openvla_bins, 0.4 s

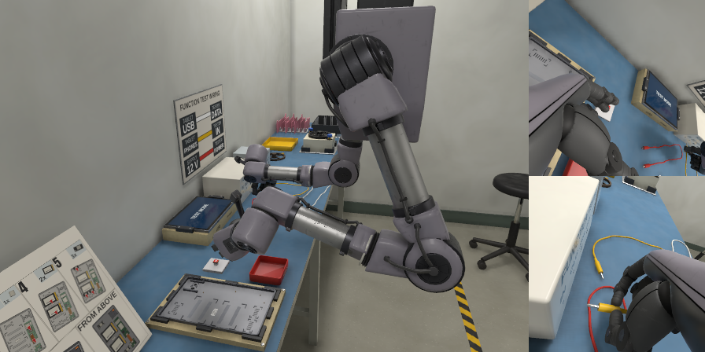R -24 72 1510, -21 88 42, 55 -25 80, 0, tips 16 36 108, 21 54 110, 5 45 65, -12 42 58, -28 40 52. L -65 128 955, 23 -12 96, 81 -53 -26, 96, tips 15 12 123, 26 -105 124, 5 -106 125, -16 -106 122, -40 -102 103. Base. Camera 1440, -3 -94 -35

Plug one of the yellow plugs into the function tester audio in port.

118 130 132 128 130 127 0 127 128 128 128 127 127 128 128 126 128 129 127 128 128 127 128 128 128 128 128 128 255 128 128 128 128 128 128 128 128 128 128 128 128 128 128 128 128 128 128
